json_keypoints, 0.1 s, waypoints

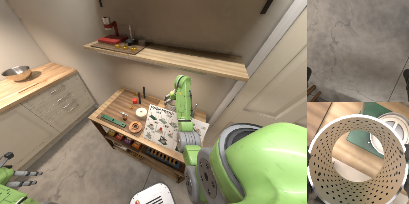R 572 -372 1108, 33 -9 -94, -28 -96 0, 111, tips 19 -65 148, 18 62 147, -18 62 147, -18 -64 147. L 421 539 1076, 27 6 -96, -49 -85 -19, 126, tips 18 74 147, 18 -74 147, -18 -74 147, -18 74 147. Base. Head -21 46. Camera 108 -28 1679, 65 -25 -72, -36 -93 0
{"right": {"points": [532.1, -361.3, 1220.9, 589.6, -309.7, 1108.2, 553.6, -435.3, 1108.1], "thumb": [18.8, -64.6, 148.1], "index": [18.4, 62.1, 147.4], "middle": [-18.4, 62.4, 147.2], "ring": [-18.4, -63.6, 147.0]}, "left": {"points": [388.9, 531.7, 1191.5, 385.6, 477.1, 1062.1, 456.6, 601.6, 1090.2], "thumb": [18.4, 74.0, 146.6], "index": [18.4, -74.1, 146.5], "middle": [-18.4, -74.1, 146.5], "ring": [-18.4, 74.1, 146.5]}, "base": [0.0, 0.0, 0.000], "head": [-0.366, 0.802]}

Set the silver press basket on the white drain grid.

{"right": {"points": [532.5, -360.8, 1221.4, 587.9, -316.5, 1108.7, 556.1, -427.6, 1108.6], "thumb": [18.0, -31.6, 150.2], "index": [19.4, 9.1, 143.4], "middle": [-17.4, 8.3, 143.2], "ring": [-17.4, -8.7, 142.9]}, "left": {"points": [389.4, 532.0, 1191.2, 386.1, 477.4, 1061.8, 457.2, 601.8, 1089.9]}, "base": [-0.3, 0.2, -0.001]}
